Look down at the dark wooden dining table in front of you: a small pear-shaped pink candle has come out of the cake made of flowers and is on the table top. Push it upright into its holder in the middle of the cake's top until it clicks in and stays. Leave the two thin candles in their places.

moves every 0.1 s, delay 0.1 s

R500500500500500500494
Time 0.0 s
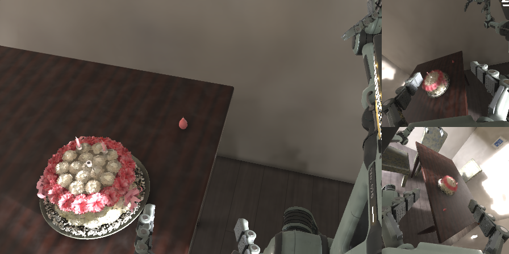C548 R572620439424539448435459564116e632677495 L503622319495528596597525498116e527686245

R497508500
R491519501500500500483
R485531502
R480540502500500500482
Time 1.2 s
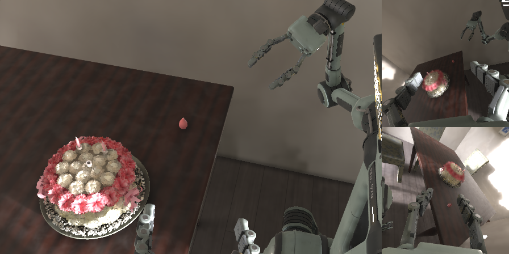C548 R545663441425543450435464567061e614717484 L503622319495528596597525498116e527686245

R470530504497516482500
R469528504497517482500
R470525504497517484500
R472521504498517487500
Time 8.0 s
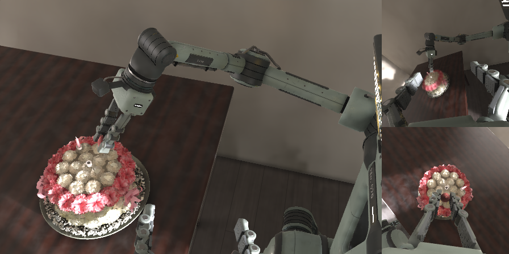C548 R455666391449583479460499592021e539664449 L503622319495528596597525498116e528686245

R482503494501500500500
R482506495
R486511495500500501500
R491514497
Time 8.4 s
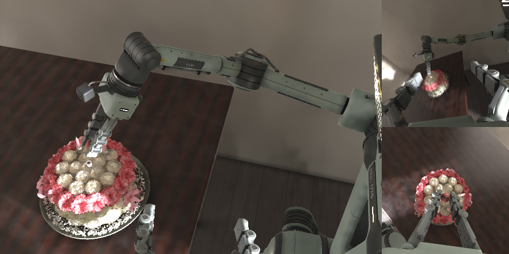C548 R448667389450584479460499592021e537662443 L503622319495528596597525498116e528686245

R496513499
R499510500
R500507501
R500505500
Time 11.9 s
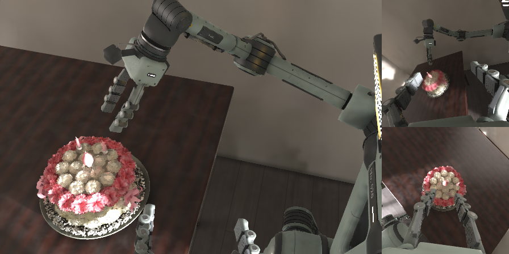C548 R462650395449583479460499592050e541656450 L503622319495528596597525497116e528686245

hold
hold
hold
hold
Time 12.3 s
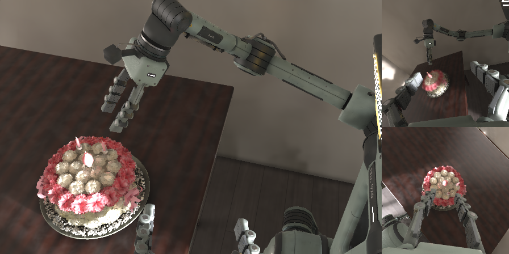C548 R462650395449584479460499592050e541656450 L503622319495528596597525497116e528686245

hold
hold
hold
hold
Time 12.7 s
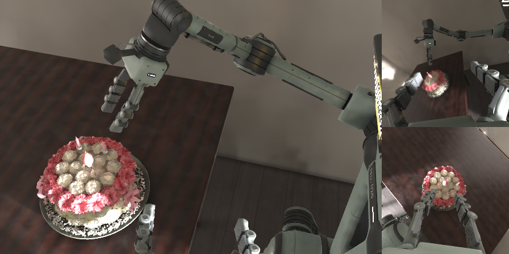C548 R462650395449584479460499592050e541656450 L503622319495528596597525497116e528686245

done
